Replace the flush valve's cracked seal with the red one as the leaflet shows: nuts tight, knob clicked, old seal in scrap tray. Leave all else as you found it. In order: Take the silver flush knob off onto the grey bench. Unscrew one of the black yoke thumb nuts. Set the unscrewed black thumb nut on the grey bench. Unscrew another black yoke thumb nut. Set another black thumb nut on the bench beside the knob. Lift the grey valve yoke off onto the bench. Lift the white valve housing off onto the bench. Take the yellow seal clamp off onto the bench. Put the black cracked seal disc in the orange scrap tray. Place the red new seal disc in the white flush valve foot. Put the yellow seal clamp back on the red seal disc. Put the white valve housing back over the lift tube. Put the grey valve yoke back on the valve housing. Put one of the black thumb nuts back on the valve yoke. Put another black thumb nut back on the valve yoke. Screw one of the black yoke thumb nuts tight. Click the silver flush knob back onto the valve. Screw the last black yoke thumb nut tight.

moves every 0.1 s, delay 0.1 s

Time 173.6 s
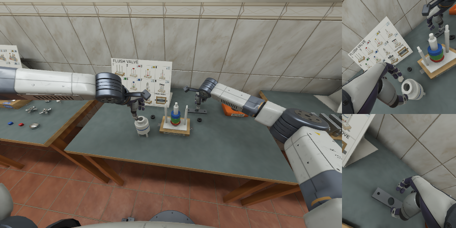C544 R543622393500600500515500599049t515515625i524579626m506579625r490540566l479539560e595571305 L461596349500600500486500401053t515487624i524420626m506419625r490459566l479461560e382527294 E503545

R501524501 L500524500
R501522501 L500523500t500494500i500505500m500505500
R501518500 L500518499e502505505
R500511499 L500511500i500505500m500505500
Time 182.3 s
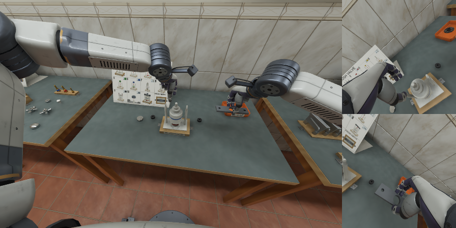C544 R568586346500600500514500599032t514521625i523568626m505568625r490543556l478541551e629555272 L499583364500600500475500403038t515480624i524427625m506427625r490460566l479461560e416516311 E503545

R469497507 L461528518500515500500t500498500i500501500m500501500r500499500l500499500e466523494
R458496510500501500500 L460532518500515500500t500501500m500499500r500500501l500500501e468526494
R453495511 L463535517500515499500i500499500e472529495
R450495512 L467539515500514499500e478530497
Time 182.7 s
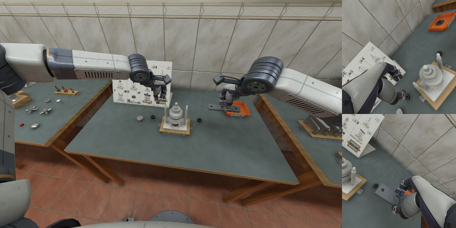C544 R557585349500600500514500599032t514521625i523568626m505568625r490543556l478541551e623555282 L484593371499600500454500411033t515477624i524429625m506429625r490459566l479460559e402526309 E503545

R450495511 L473543512500514500500e484530499
R450495511 L480546510500512500500e491529502
R451495511 L486544507501510500500
R450495511 L492538504501508500500
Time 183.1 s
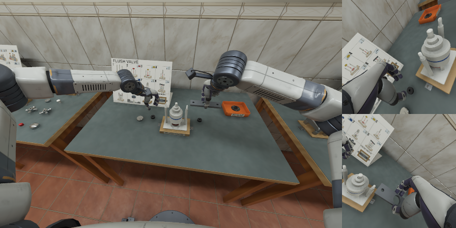C544 R536583353500600500515500599032t514521625i523568626m505568625r490543556l478541551e608553298 L472611377500600499438499422036t515479624i524428625m506427625r490460566l479461560e395538309 E503545

R450496511 L496525501500506500500
R451498511
R457501509e461495517 L500502500
R468506507
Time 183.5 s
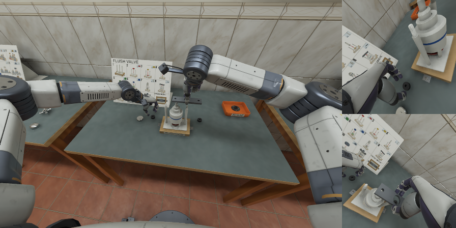C544 R515582359500600499515501599032t514521625i523568626m505568625r490543555l478541551e590551309 L470622378500600500431500428036t515479624i524428625m506427625r490460566l479461560e395545310 E503545

R481507504
R492504502
hold
hold
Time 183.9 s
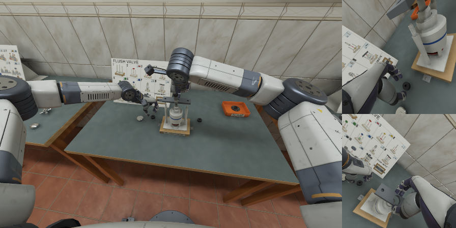C544 R506584361500600500515500599032t514521625i523568626m505568625r490543555l478541551e581551313 L470622378500600500431500427036t515479624i524428625m506427625r490460566l479461560e395546310 E503545

hold
R501506499500499500500 L501509501
R501512499 L501518502
R501515500 L501524502
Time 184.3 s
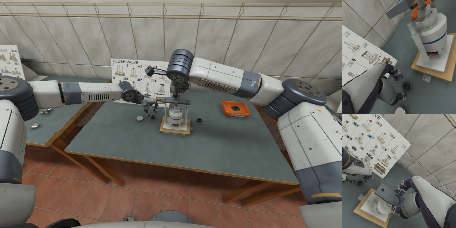C544 R506585361500600500514500599032t514521625i523568626m505568625r490543555l478541551e582551313 L470624378500600500431500427036t515479624i524428625m506427625r490460566l479461560e395546310 E503545

R500515501 L501523502t500495500i500504500m500505500
R500516500 L501517501e504506503
R500517499 L500510500i500504500m500505500e503502502
R501514500 Lt500496500i500504500m500505500
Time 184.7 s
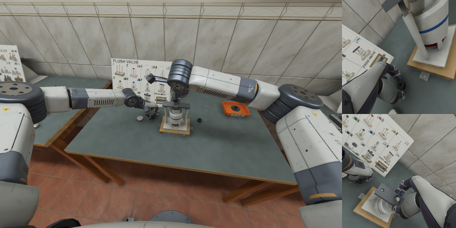C544 R506592361500600500514500599032t514521625i523568626m505568625r490543555l478541551e582555312 L471633378500600500431500427028t515475624i524431625m506432625r490460566l479461560e397551312 E503545

R500510500 L500502500i500504500m500505500
R500505500 Lt500496500i500504500m500505500
Lt500501500i500504500m500499500
Li500504500
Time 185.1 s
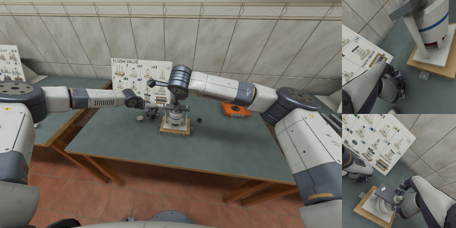C544 R506595361500600500514500599032t514521625i523568626m505568625r490543555l478541551e582557312 L471633379500600500431500427023t515473625i524435625m506435626r490460566l479461560e397550312 E503545

Lt500495499i499500500m500503499r500500499l500500499
Lt501489498i499501499m500506498r500500497l501500497
Lt501492499i500500499m500504499
Li500502500m500504499r500500497l501500497
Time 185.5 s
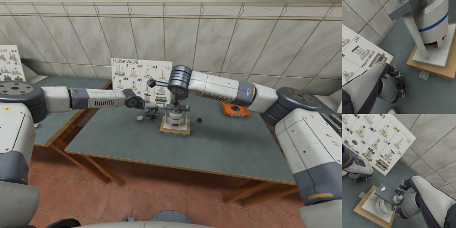C544 R506595361500600500514500599032t514521625i523568626m505568625r490543555l478541551e583557312 L471633378500600500431500427022t515472624i523436625m506435625r490460564l479461558e397550312 E503545

Rt500506499i500497499m500497499 Lt500492498i500503499m500505498r500500497l500500497
Rt500501500i500500501m500499500
Rt500498500i500502500m500502500 Lt500491498i499503499m500506498r500500497l500500498
Rt500496500i500504500m500504500 Lr500500497l500499498
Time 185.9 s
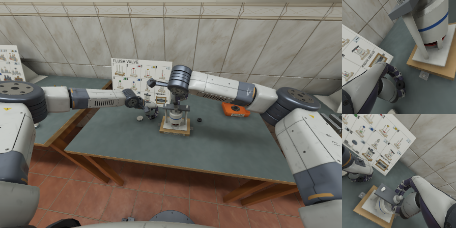C544 R506595361500600500514500599033t514520625i524569626m505568625r490543555l478541551e583557312 L471633378500600500431500427021t516472624i524436625m507435625r491460561l479461555e397550312 E503545

Rt500490500i500512499m500512500r500499502l500499501
Rt501492500r500498506l501497503
Rt501497500i500507500m501507500r500499504l501498505 Lr499499499l500499498
Ri500501500m501501500r500499503
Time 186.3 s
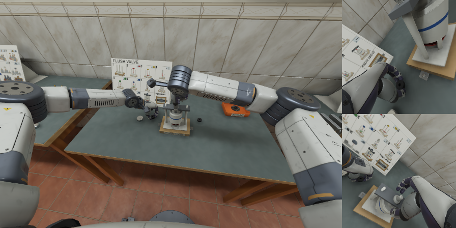C544 R506595361500600500514500599053t515512625i524580626m506580626r490541559l478539553e583557312 L471633378500600500431500427022t516472624i523436625m507435625r491460558l479460553e397550312 E503545

Rr500499505l500500502
Rt500501500l500500502 Lr500499499
R500492500r500500504
R500479500l501500502
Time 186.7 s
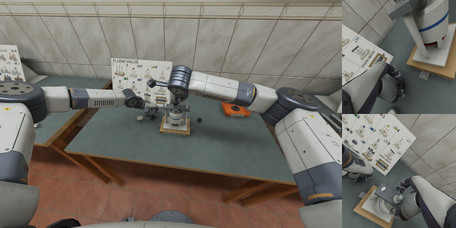C544 R506595361500600500514500599052t515513625i524580626m506580626r490540564l478539557e583557312 L471633378500600500431500427021t516472624i523436625m507435625r490459557l478459551e397550312 E503545

R501471501500499500500t500505500i500495500m500495500l501500503e500482500 Lm499506498r500498499l500499500e500500500
R503471501500497500500
R510479503500494500500t500505500i500495500m500495500l500500501 L499494500
R520493506500492500500t500501500i500499500m500499500 L500483500500499500500
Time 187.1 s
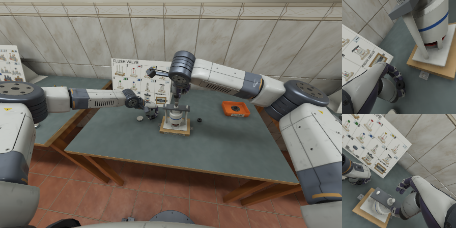C544 R507584361500600500511500599043t515517625i524576626m506575626r490540566l479539560e583552312 L471633378500600500431500427021t516472624i523436625m506435625r490457556l478458551e397551312 E503545

R526502508500489500500t500505499i500497499m500497499 L501469500500495500500
R524505507500485500500t500503500i500498500m500498500 L503458498500488500500e498472495
R523507506500481500500t500504499i500497499m500498499 L506450496500483500500e500466494
R525509507500479500500t500499500i500501500m500501500 L509446493500481500500t499491497i500503499e504465495
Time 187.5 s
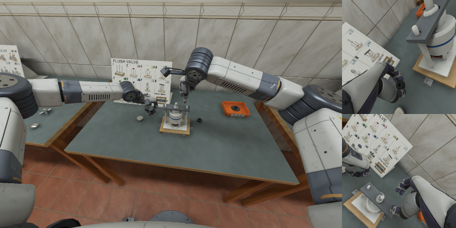C544 R517585364501600500493500600036t515521624i524573625m506572625r490540566l479539559e592553308 L471619378500600500440500420021t516472624i523436625m506435625r490457556l478458551e396544310 E503545

R529512508500480501500t500499500i500500501m500500501 L513450491500481500500t499490497i500504499
R532514510500480501500t500499500i500500501m500500501 L516457489500481500500t499489497m500507498
R533518510500480500500i500499500 L520462486500481501500t500488497i500504499
R530519509500479500500 L524464483499481501500m500508497e522471502
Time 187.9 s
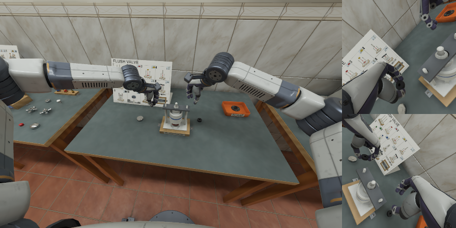C544 R529590367500600500464500593037t515521624i524573626m506572626r490540566l479539559e604558301 L476600374500600500464500407021t515472624i524437625m506435626r490457556l478458551e398531309 E503545

R526520508500479500500 L526467482499480500500e526471503
R522522507500480500500 L524474483500480500500e527475503
R520527506500480500500 L521481484500482500500
R519534506500480500500 L518487487500485500500
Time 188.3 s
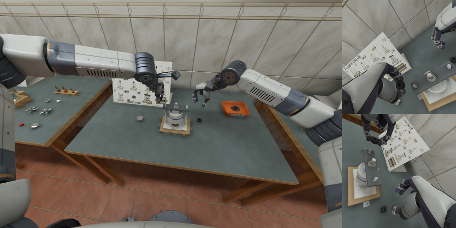C544 R539599370501600500438501579036t515521624i524572625m506572626r490540566l479539559e611563295 L486587367500600501491501400021t515472624i524437625m506435626r490457556l478458551e407520310 E503545

R516539505500480500500 L515495490499488500500
R511541504500480500500e498519497 L512505492499490500500
R506538502501481500500e495515501 L507509495500482500500
R503532501501484500500 L503506498500468501500
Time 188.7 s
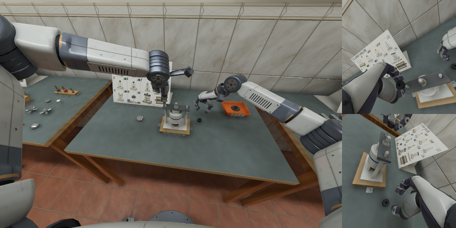C544 R545614372500600499419501558036t515521624i524572625m506572626r490540566l479539559e612571293 L492586362500600500509500400021t515472624i524437625m506435626r490457556l478458551e416516311 E503545

R501522500500490500500 L501502500500456501500e544494508
R501510500500495500500 L501500499500452500500
L500499500500451500500e544502507
L500500500499451500500
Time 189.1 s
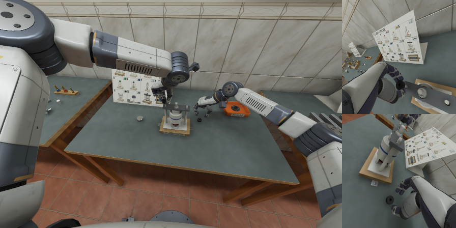C544 R546622372500600500412500547036t515521624i524572625m506572626r490540566l479539559e609575293 L492587362500600500565500424021t515472624i524437625m506435626r490457556l478458551e431515314 E503545

L500500500499450500500
L500501500500451501500e535515507
L500500500500452501500
L501500500500452500500
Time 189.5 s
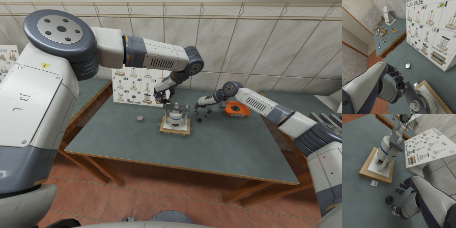C544 R546622372500600500412500547036t515521624i524572625m506572626r490540566l479539559e610575293 L492587362500600500599500485021t515472624i524437625m506435626r490457556l478458551e447519317 E503545

L500500500500462500500
L499501501500481500500t502488497
L499500500500495500500
L500500499t501490498i499503499
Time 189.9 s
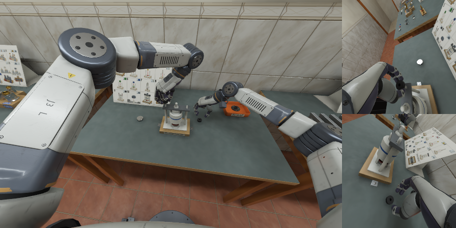C544 R546622372501600500412500547036t515521624i524572625m506572626r490540566l479539559e610575293 L492587362500600500596500528021t515472624i524437625m506435626r490457556l478458551e454526319 E503545

Lt500492499i499502500m500506498
R500502500 L500501501500502500500
R498510499 L501505501500508500500t500491498
R497518497 L501508501500515500500
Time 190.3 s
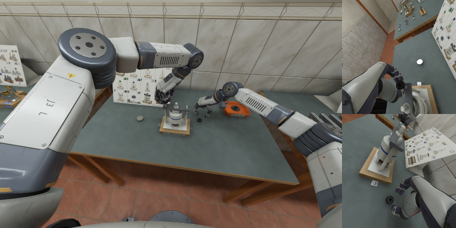C544 R546623372500600500412500547036t515521624i524572625m506572626r490540566l479539559e610575293 L492587362500600500597500526021t516472625i524436625m507436626r490457556l478458551e454526319 E503545

R497522497 L501508501500519500500
R498522498t500504500i500495500m500494499 L500506501500519500500
R499517500 L500505500500519500500
R500511500t500504500i500495500m500494500 L500505500500519500500
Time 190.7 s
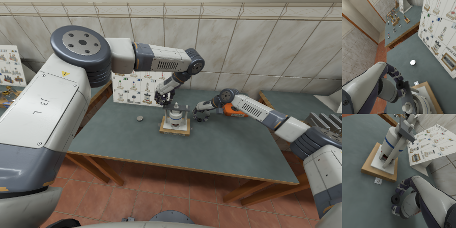C544 R545631371500600500412500547032t515523624i524570625m506569625r490540566l479539559e609579293 L493590362500600500600500500021t516472625i524436625m507436626r490457556l478458551e452525319 E503545

R500505500t500503500i500495500m500495500 L500503499500519500500
Rt500503500i500495500m500495500 L500501498500522500500t499490498i500504499m499507498
Rt500504500i500495500m500495500 L500500498500534500500t498489497m499507497e478486495
Rt500499500i500494500m500501500 L500500499500548500500t497488497i499505499
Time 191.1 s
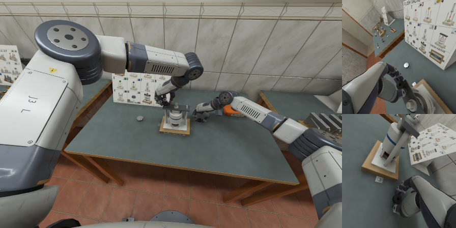C544 R544633371500600500412500547024t515525624i524564626m506564626r490540566l479539559e609580292 L493592362500600500595500469021t517472625i524436626m506436626r490457556l478458551e447523318 E503545

Rt500503499i500498499m500498499 L499500499500555500500e458487492
Rt500508498i499498499m500496498r500500498l500501499 L499500499500556500500m500507497
Rt501512497i499497498m500495498r500500497l501500497 L499500499499556500500e449498490
Rt501509498i499497499m500496499l501500497 L499500499499557500500
